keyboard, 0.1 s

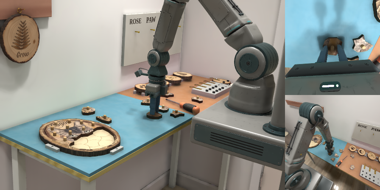R 81 523 1448, 0 100 0, 43 0 90, 28. Base. Camera 1331, 2 30 95, 100 -6 0

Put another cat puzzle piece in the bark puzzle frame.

-
